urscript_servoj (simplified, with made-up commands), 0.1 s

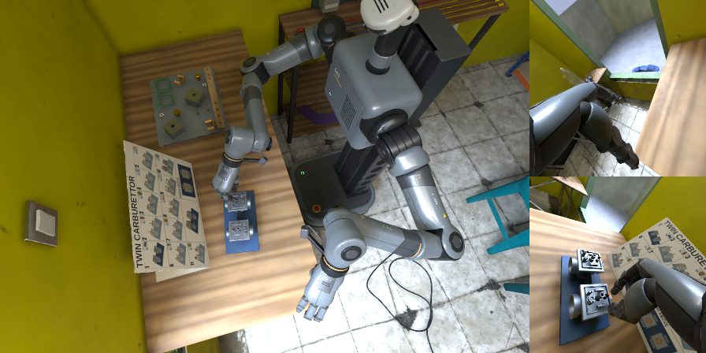R joints 64 22 -58 98 43 -75 43, 565 141 134, 1 1 -100, 78 62 1, 6, tips 17 30 123, 25 62 125, 6 43 74, -13 40 66. L joints -15 71 34 130 51 -103 65, 424 509 238, 1 0 -100, -64 -77 0, 96, tips 17 13 122, 29 -106 123, 6 -107 125, -18 -107 121. Torso joints 605. Base. Camera 523 502 1064, -8 -38 -92, -96 29 -3
right: servoj([1.1244, 0.3759, -1.0124, 1.7169, 0.7510, -1.3161, 0.7476])
right: rq_move(239)
right: set_thumb([0.017, 0.030, 0.123])
right: set_index([0.025, 0.062, 0.125])
right: set_middle([0.006, 0.043, 0.074])
right: set_ring([-0.013, 0.040, 0.066])
left: servoj([-0.2583, 1.2397, 0.6002, 2.2661, 0.8885, -1.8025, 1.1276])
left: rq_move(0)
left: set_thumb([0.017, 0.013, 0.122])
left: set_index([0.029, -0.106, 0.123])
left: set_middle([0.006, -0.107, 0.125])
left: set_ring([-0.018, -0.107, 0.121])
set_torso([0.605])
set_base([0.000, 0.000, 0.0000])

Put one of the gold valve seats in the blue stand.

right: servoj([1.1635, 0.3737, -0.9769, 1.7177, 0.7911, -1.3594, 0.7377])
right: set_ring([-0.013, 0.040, 0.067])
